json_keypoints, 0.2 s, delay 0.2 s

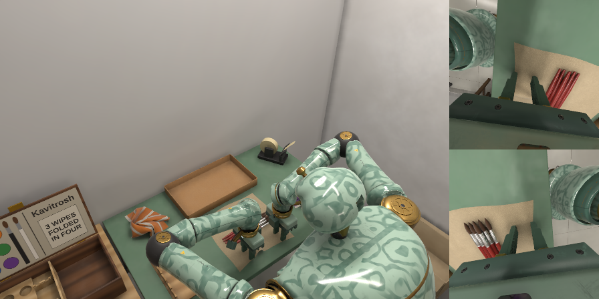R 400 -85 24, 0 0 -100, -100 1 0, 28. L 407 53 23, 0 -1 -100, 100 1 0, 29. Base. Camera -163 510 1087, 64 -43 -64, -58 -81 -4
{"right": {"points": [399.8, -85.2, 143.5, 423.5, -85.2, 23.5, 375.9, -84.9, 23.6]}, "left": {"points": [407.3, 54.1, 143.3, 431.8, 53.6, 23.3, 382.9, 53.2, 23.3]}, "base": [0.0, 0.0, 0.000]}

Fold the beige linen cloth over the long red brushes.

{"right": {"points": [401.3, -85.3, 131.4, 425.1, -85.2, 11.4, 377.6, -85.0, 11.4]}, "left": {"points": [408.2, 54.2, 130.7, 432.7, 53.6, 10.7, 383.8, 53.3, 10.7]}, "base": [0.2, 0.0, 0.000]}
